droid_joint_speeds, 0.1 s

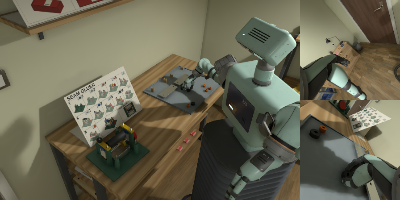R joints -30 20 70 90 106 -103 -39, 34 -622 22, 0 0 -100, 100 2 0, 18, tips 13 23 104, 20 54 106, 6 55 105. L joints 116 119 -71 128 136 -115 91, 316 391 476, 0 0 -100, -94 -34 0, 81, tips 13 10 103, 18 -89 104, 3 -90 105. Torso joints 310. Base. Camera 608 659 992, -18 -77 -61, -97 23 0

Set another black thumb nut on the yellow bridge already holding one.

[-0.14, 0.08, -0.02, 0.18, 0.16, -0.03, 0.22, 0.95, 0.000, 0.000, 0.000, 0.000, 0.000, 0.000, 0.000, 0.000, 0.000, 0.00, 0.00, 0.00, 0.00, 0.00, 0.00, 0.00, 0.00, 0.000, 0.000, 0.000, 0.000, 0.000, 0.000, 0.000, 0.000, 0.000, 0.000, 0.000, 0.000, 0.00]
